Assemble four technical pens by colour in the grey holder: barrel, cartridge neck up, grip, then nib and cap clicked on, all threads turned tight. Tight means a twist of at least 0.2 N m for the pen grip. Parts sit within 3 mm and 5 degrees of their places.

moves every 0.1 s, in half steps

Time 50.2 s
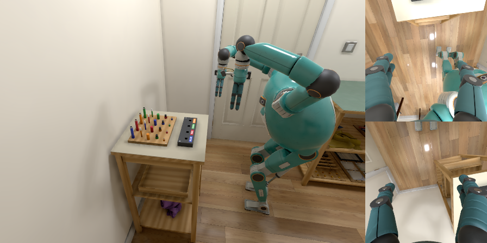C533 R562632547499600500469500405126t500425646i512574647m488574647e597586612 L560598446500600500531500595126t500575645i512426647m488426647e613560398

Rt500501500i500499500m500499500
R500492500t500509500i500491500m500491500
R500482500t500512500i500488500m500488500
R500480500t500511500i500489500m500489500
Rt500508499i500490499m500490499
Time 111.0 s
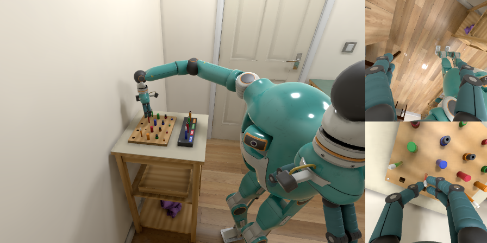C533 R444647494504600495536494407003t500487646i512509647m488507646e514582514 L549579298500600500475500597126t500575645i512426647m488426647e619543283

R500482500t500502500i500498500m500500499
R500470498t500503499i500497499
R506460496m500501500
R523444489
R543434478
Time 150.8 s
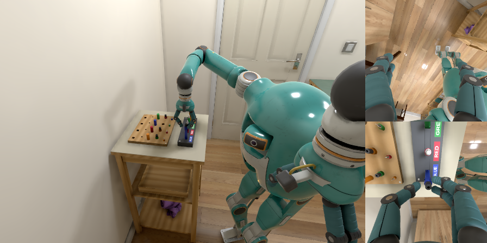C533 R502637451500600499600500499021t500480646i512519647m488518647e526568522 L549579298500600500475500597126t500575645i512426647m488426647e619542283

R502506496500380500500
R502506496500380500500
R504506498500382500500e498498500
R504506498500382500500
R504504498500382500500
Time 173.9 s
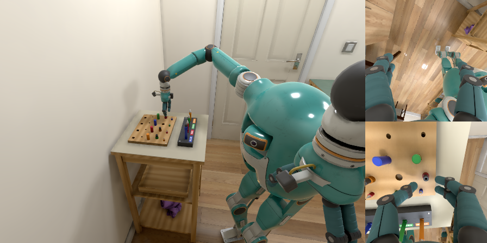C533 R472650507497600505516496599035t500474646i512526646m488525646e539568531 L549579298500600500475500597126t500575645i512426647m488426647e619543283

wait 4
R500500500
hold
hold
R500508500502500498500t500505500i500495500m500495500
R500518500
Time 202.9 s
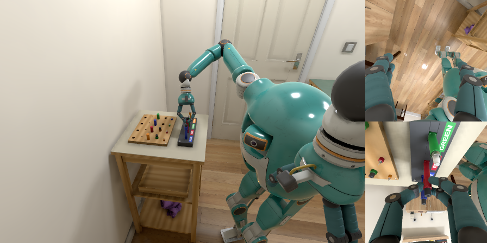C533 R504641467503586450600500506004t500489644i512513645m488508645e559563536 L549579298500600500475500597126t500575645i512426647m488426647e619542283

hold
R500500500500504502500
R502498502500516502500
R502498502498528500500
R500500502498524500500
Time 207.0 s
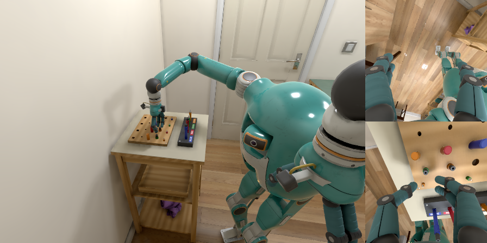C533 R465645455500600501522499598035t500473646i512526647m488526647e514574512 L549579298500600500475500597126t500575645i512426647m488426647e620542283

R490550496516474507500
R498526500
R500512502
hold
R500500500502500500500
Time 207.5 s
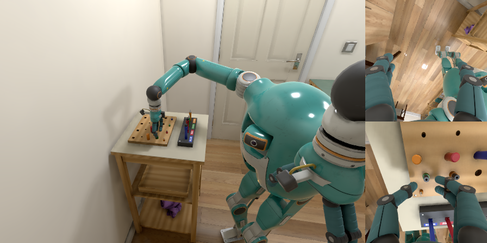C533 R464650455497600505516496599035t500473646i512526647m488526647e511577509 L549579298500600500475500597126t500575645i512426647m488426647e619542283

hold
R500500500500500500500
hold
hold
hold
R502508500t500506500i500494500m500495500
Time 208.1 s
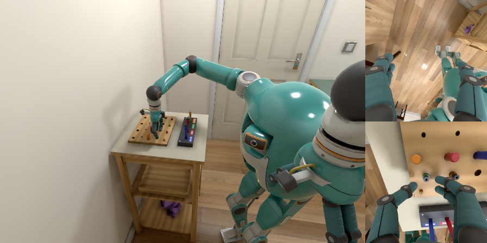C533 R464650455497600505516495599035t500473646i512526647m488526647e511577509 L549579298500600500475500597126t500575645i512426647m488426647e619542283

R502516500
R502524500t500506500i500494500m500495500
R500526500t500506500i500494500m500495500
R500520500t500506500i500494500m500495500
R500510500t500506500i500494500m500495500
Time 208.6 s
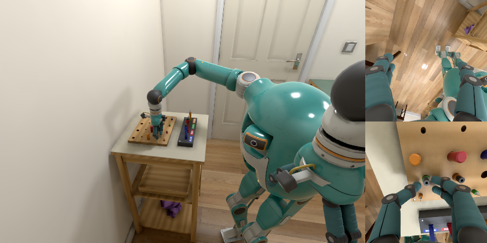C533 R464656455497600505516495599018t500482646i512517647m488519647e511580509 L549579298500600500475500597126t500575645i512426647m488426647e619542283

Rt500506500i500494500m500495500
Rt500506500i500494500m500495500
Rt500506500i500494500m500495500
Rt500501500i500499500m500495500
Ri500499499m500495500
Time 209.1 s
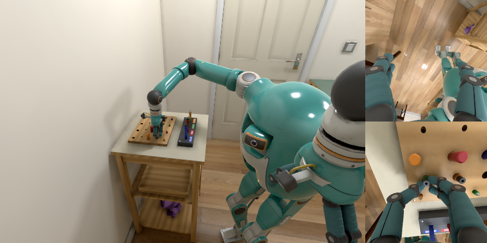C533 R464656455497600505516495599006t500489646i512512648m488512647e511580509 L549579298500600500475500597126t500575645i512426647m488426647e619542283

Rm500495500
Rm500494500
Rt500503499i500497499m500499499
R500492500t500504499m500500499
R500484500i500496499m500500499
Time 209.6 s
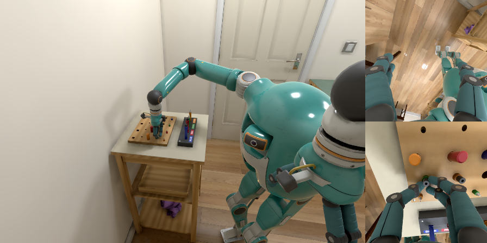C533 R464656455497600505516495599004t500489646i512512647m488507646e511580509 L549579298500600500475500597126t500575645i512426647m488426647e619542283

R500474500
R504466502500496500500
R514450509500466500500
R527438519500432498500
R545440530498410500500
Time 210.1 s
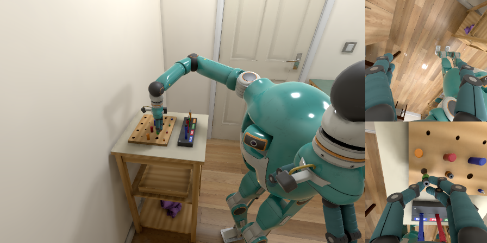C533 R467644457496600505491495599003t500489646i512512647m488507646e515575513 L549579298500600500475500597126t500575645i512426647m488426647e619542283

R560450539500402500500
R570458545500398500500
R572464547500398498500
R572468547500398498500
R570468547500398500500
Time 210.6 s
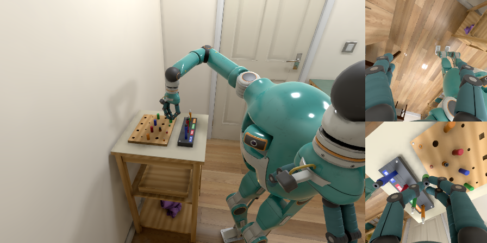C533 R485633469493600500415494552003t500489646i512512647m488507646e535567528 L549579298500600500475500597126t500575645i512426647m488426647e619542283

R570468547500398500500
R572470547500398500500
R570476547502402498500e593482526
R564484543502412498500e585492520
R545504530500444500500e561498513
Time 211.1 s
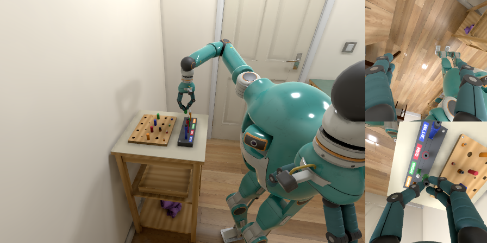C533 R504626481495600495406494466003t500489646i512512647m488507646e560562536 L549579298500600500475500597126t500575645i512426647m488426647e619543283

R523520515
R506516506500496498500
R500508502
R500502500
hold
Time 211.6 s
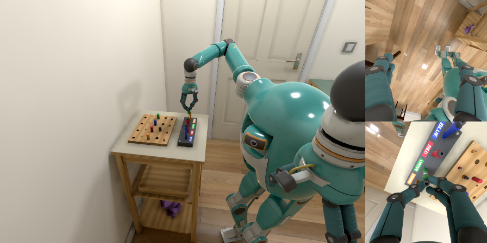C533 R507629483496600495410494457003t500489646i512512647m488507646e564562537 L549579298500600500475500597126t500575645i512426647m488426647e619542283

hold
hold
hold
R498510500
R500518500
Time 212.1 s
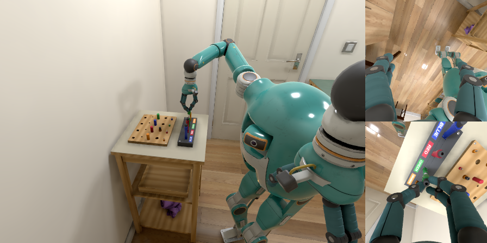C533 R507631483496600495410494457003t500489646i512512647m488507646e564562537 L549579298500600500475500597126t500575645i512426647m488426647e619542283

R500522500
R500520500
R500520500
R500520500500504502500
R500512500500520500500
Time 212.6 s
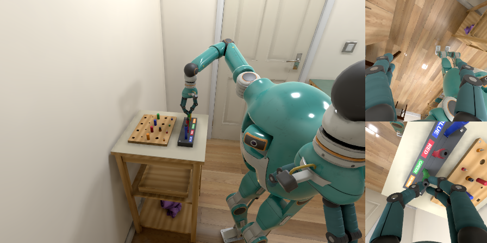C533 R507636483495600495409493460003t500489646i512512647m488507646e563562537 L549579298500600500475500597126t500575645i512426647m488426647e619542283

R502506500500540500500
R504504500500572500500
R506500500500598500500
R508500498500610498500
R508502496500614500500
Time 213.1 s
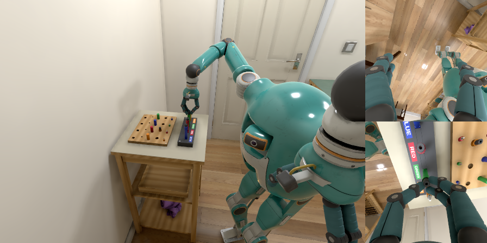C533 R509636483494600499407495536003t500490646i512512647m488507646e563561536 L549579298500600500475500597126t500575645i512426647m488426647e619542283

R504502494500614500500e488506499
R504500494500614500500
R502500492500614500500
R502502492500614500500
R500502492500614500500
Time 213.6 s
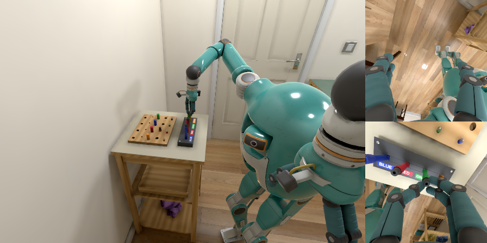C533 R510636481496600505485495599003t500490646i512512647m488507646e558562535 L549579298500600500475500597126t500575645i512426647m488426647e619543283

R498502492500614500500
R496500494500614500500
R494500494498614500500
R494502494500614500500
R492502496500614500500
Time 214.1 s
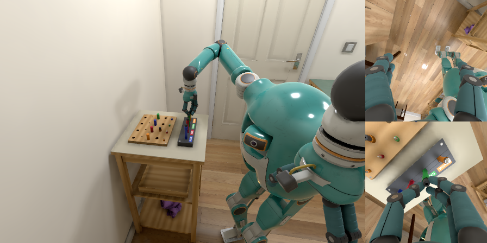C533 R508636479501600505578495562003t500490646i512512647m488507646e553563534 L549579298500600500475500597126t500575645i512426647m488426647e619543283

R492502498500614500500
R492502500500614500500
R492502502500614500500
R492502504500614500500
R492502504500612500500
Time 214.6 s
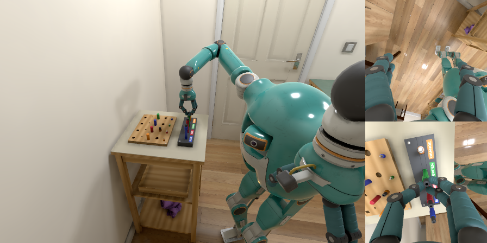C533 R506636479505600501593495463003t500490646i512512647m488507646e551563534 L549579298500600500475500597126t500575645i512426647m488426647e619543283

R494502506500612500500
R496502508500614500500e516500507
R498502508500614500500
R498502508500614500500
R500502510500614500500
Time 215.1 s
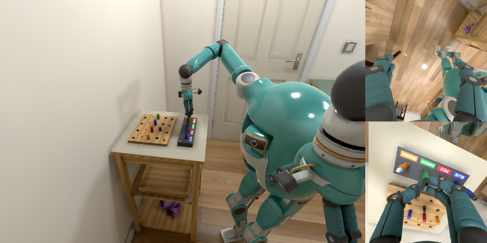C533 R506636481504600495515495401003t500490646i512512647m488507646e555562535 L549579298500600500475500597126t500575645i512426647m488426647e619542283

R502502508500614500500
R504502506500606500500
R502502504500568500500
hold
hold
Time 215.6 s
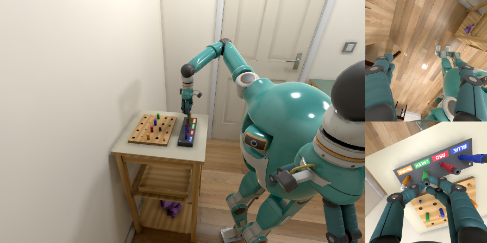C533 R506636482500600494455495411003t500490646i512512647m488507646e559561535 L549579298500600500475500597126t500575645i512426647m488426647e619542283

hold
R500500502500502500500t500501500i500498499
R500500500500504500500t500499500i500499500
R498502500500494500500t500498500i500502500m500502500
R498502498500474500500t500497500i500503500m500503500
R500500496502436502500t500496500i500504500m500505500
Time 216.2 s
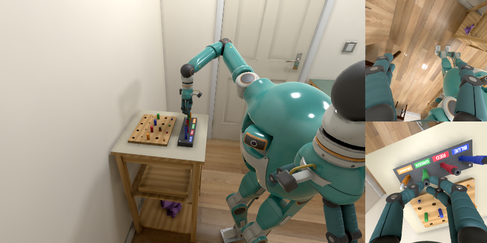C533 R506636482501600494461495408006t500488646i512514648m488508646e558561535 L549579298500600500475500597126t500575645i512426647m488426647e619542283

R502500496504402502500t500491500i500508500m500509501
R504500496504386504500t500493500i500505500m500509501
R502500498504384504500i500502499e494508502
R502502500502382506500
R502504500502382506500
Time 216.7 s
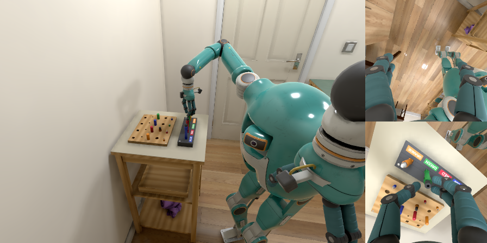C533 R506637481501600498557498418021t500480646i512519647m488517647e556562535 L549579298500600500475500597126t500575645i512426647m488426647e619543283

R502504498502382504500m500501500
R500504496500382500500t500501500
R498504496500382500500
R500504496500382500500
R502506496500382500500
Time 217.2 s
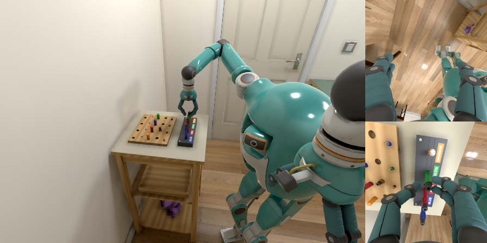C533 R506638481500600499599500512021t500481646i512519647m488518647e556562535 L549579298500600500475500597126t500575645i512426647m488426647e619543283

R504506496500382500500
R504504496500382500500
R504504498500382500500
R504506500500382500500e500506504
R504506500500382500500
